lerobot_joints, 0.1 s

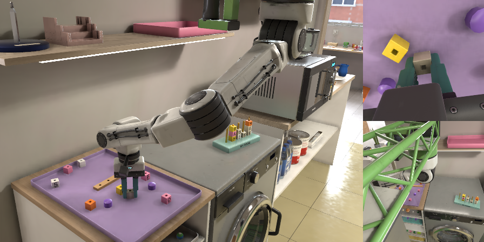R joints -96 68 111 85 -69 -68 41, 632 325 23, 0 0 -100, -62 -78 0, 23. Torso joints 579. Base. Camera -88 896 624, 62 -70 -35, -74 -67 3
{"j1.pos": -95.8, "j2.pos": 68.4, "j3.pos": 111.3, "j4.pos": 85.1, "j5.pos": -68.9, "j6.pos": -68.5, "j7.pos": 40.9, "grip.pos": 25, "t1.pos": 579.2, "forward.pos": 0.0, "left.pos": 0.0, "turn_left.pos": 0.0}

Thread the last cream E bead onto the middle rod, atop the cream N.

{"j1.pos": -96.4, "j2.pos": 69.9, "j3.pos": 110.3, "j4.pos": 87.3, "j5.pos": -69.7, "j6.pos": -70.1, "j7.pos": 40.1, "grip.pos": 15, "t1.pos": 579.2, "forward.pos": 0.0, "left.pos": 0.0, "turn_left.pos": 0.0}
